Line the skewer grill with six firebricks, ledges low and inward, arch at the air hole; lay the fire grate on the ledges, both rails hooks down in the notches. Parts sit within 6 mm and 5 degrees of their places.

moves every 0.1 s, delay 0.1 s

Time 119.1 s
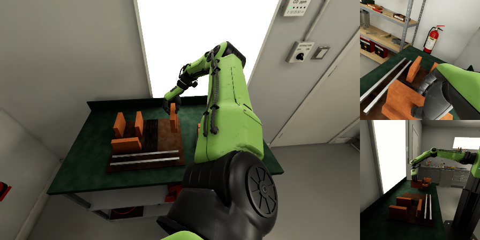C544 R489625392503597475401499484019t516530624i521565625m504563625r487560622e532543353 E440545

R500493499
hold
hold
R499498500
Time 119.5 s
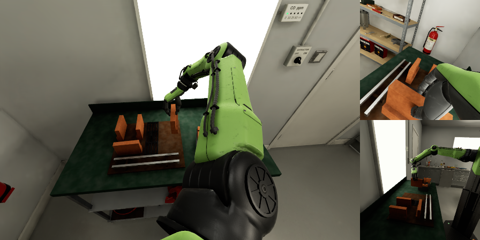C544 R490626392504597476401500484019t516530624i521565625m504563625r487561622e532543353 E440545

hold
hold
B494500493
B482500479
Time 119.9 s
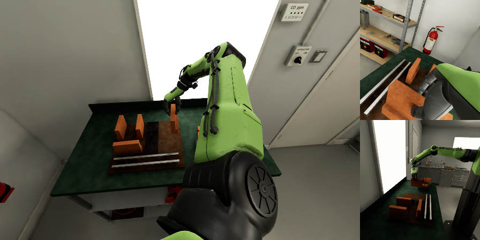C544 R489626392504597476401500484019t516530624i521565625m504563625r487561622e532543353 E440545

R504498499 B468501465
B456501457
R507496497 B448502447
B443502439
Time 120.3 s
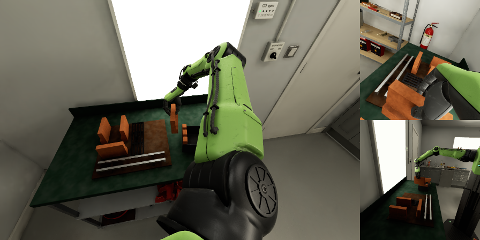C545 R490626392504597476401500484019t516530624i521565625m504563625r487561622e532543352 E440545

R500497498500501500500 B441503435
R499498499 B442502435
B448502440
B456501449
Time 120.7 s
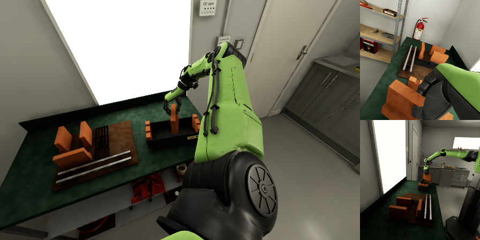C544 R490626392503597475401500485019t516530624i521565625m504563625r487561622e532544352 E440545

B466501460
R494499500 B479500475
hold
R493500501500499499500
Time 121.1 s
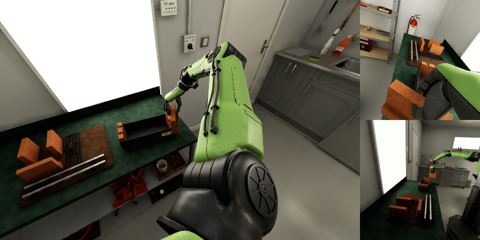C544 R489626392503597476401499485019t516530624i521565625m504563625r487561622e531544353 E440545

hold
R498499500
hold
hold
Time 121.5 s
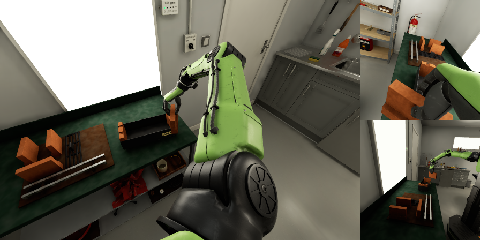C545 R490626392504597476401500484019t516530624i521565625m504563625r487561622e533543352 E440545

hold
hold
hold
hold
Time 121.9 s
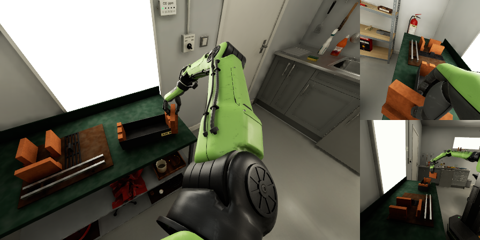C544 R489626392504597476401500484019t516530624i521565625m504563625r487561622e532543353 E440545

R496497501500504499500
R489497504501508499500
R484498508501512498500
R484498510501516498500
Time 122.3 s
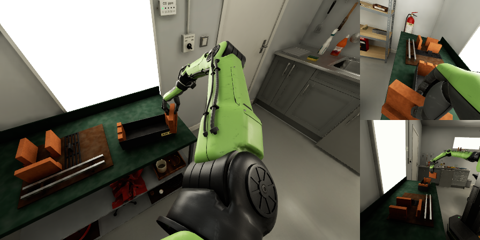C544 R487626393503597476400501490019t516530624i521565625m504563625r487561622e531543353 E440545

R485498512501517498500
R488498513501517499500
R489498514501518499500
R490498515501518499500
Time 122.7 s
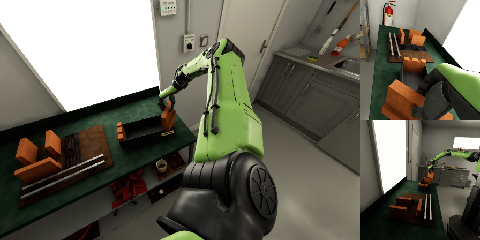C544 R481625398500597476401504515019t516530624i521565625m504563625r487561622e531541353 E440545

R490498515501517499500
R491498515501517500500
R492498515501517500500
R492498515501517500500
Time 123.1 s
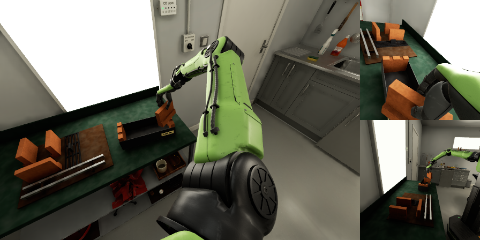C544 R477625404496597478407505537019t516530624i521565625m504563625r487561622e529540353 E440545

R492499515501518500500
R491499515502518501500
R490498514502517501500
R488498513502517501500
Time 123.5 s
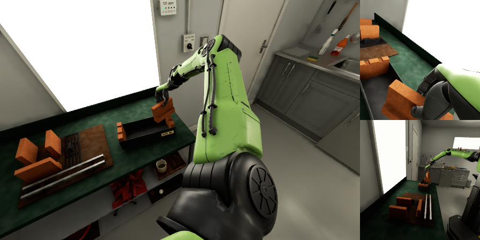C544 R473625411489598481422503563019t516530624i521565626m504563625r487561622e527539353 E440545

R482496512502517502500
R477493510502516502500
R475492506502513503500
R477494502502510503500
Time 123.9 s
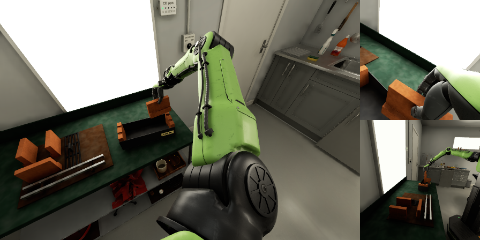C544 R465624417482598487441500580019t516530624i521565626m504563625r487561622e520537353 E440545

R483497501501508502500
R490500500501506501500
hold
R500499499500501500500
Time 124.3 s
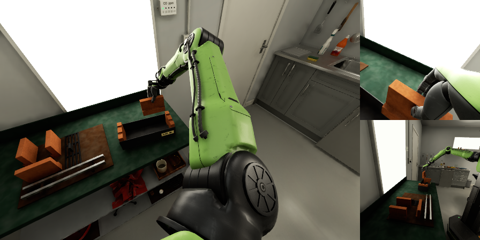C544 R458623418478597491451497587019t516530624i521565626m504563625r487561622e514535353 E440545

hold
hold
R501500498
R502501497
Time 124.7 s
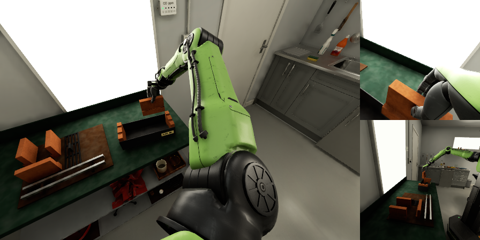C544 R457623418477597491452497588019t516530624i521565626m504563625r487561622e514535353 E440545

hold
hold
R500500499500500501500
hold
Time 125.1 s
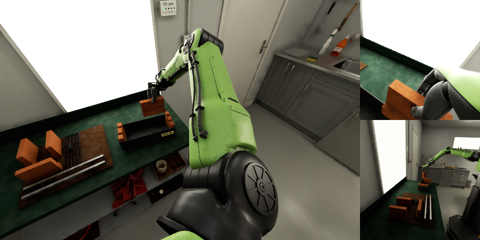C544 R458625417478597492452497588019t516530624i521565626m504563625r487561622e514535353 E440545

hold
hold
R500502500e499504500
R500508500e499510500
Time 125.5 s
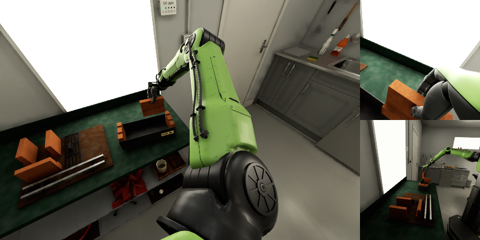C544 R458624417477597492452496588019t516530624i521565626m504563625r487561622e515535353 E440545

R500516500e499517500
R499523500e498521500
R499527500e496524500
R499525500e497523500
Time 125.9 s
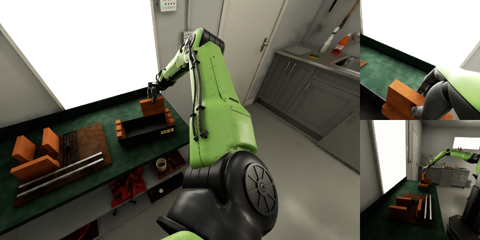C544 R458625417477597492452496588019t516530624i521565626m504563625r487561622e515535353 E440545

R500523501e498522500
R500522501e499522500
R500522501e499522500
R499521500e500521500
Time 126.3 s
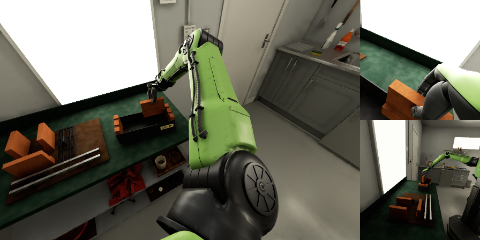C544 R458626417478597492453497588019t516530624i521565626m504563625r487561622e514535353 E440545

R499521500e500521500
R499521500e499522500
R500519501e500521500
R500513501e502519500
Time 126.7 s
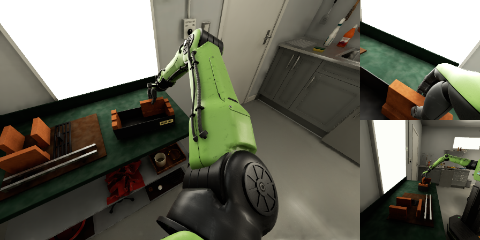C544 R458625417478597492453497588019t516530624i521565626m504563625r487561622e514535353 E440545

R500506500e501510500
hold
hold
R500499499
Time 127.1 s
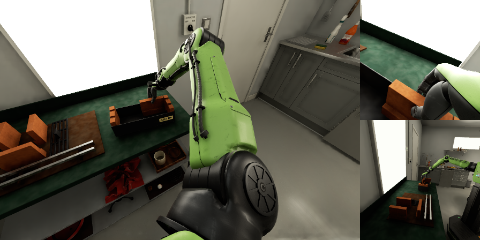C544 R458624417477597492452496588019t516530624i521565626m504563625r487561622e515535353 E440545

hold
hold
R501499502501500499500
R502499504502500499500
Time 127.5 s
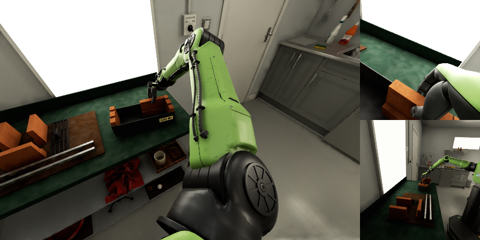C544 R458624418477597492452496588019t516530624i521565626m504563625r487561622e515535353 E440545

R502499503502500499500
R501500502
hold
hold
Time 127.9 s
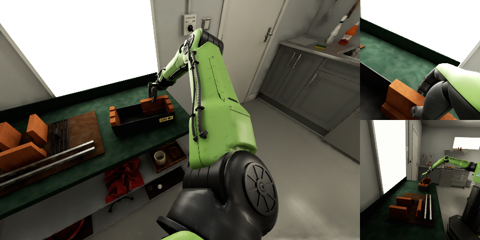C544 R459624419478597494452495588019t516530624i521565626m504563626r487561622e515535353 E440545

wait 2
R500500500t502519493i500492497m500493497r500496499
Rt500505499i500498500m500498500r500499500
Rt500499500i500501500m500501500r500501500
Rt499498500i500502500m500502500r500503500
Rt499497500i500503500m500503500r500504499
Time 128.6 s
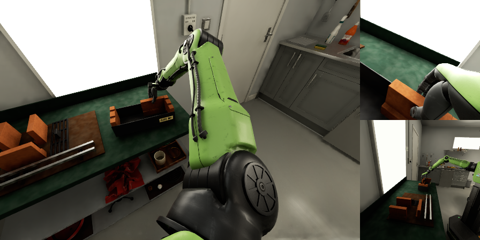C544 R459625419478597494452495588022t517529624i521567626m504564626r487562623e514535353 E440545

Rt499495500i500505500m500506500r500507499
Rt499492500i500506500m500508500r500509499
Rt499494500i500504500m500506499r500509500
Rr500505500
